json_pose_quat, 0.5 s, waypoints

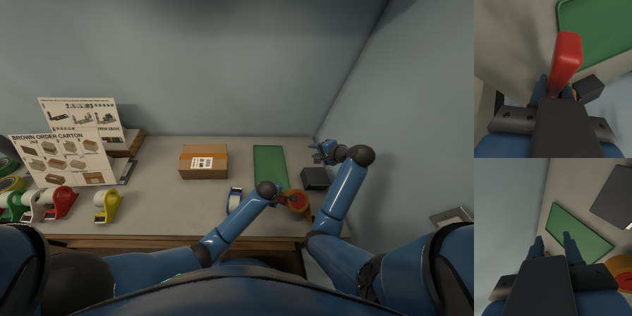R 580 -355 260, 70 19 -69, -57 -43 -70, 40. L 422 -190 95, 27 -37 -89, 83 -38 41, 27. Base. Head 0 52. Camera 106 -1 814, 61 0 -79, 0 -100 0
{"right": {"position": [0.580, -0.355, 0.260], "rotation": [0.279, -0.799, 0.455, -0.277], "gripper": 0.040}, "left": {"position": [0.422, -0.190, 0.095], "rotation": [0.235, 0.829, 0.507, 0.019], "gripper": 0.027}, "base": [0.000, 0.000, 0.000], "head": [0.000, 0.909]}

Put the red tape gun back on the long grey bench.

{"right": {"position": [0.579, -0.355, 0.260]}, "left": {"position": [0.386, -0.181, 0.063], "rotation": [0.203, 0.749, 0.626, -0.082], "gripper": 0.000}}
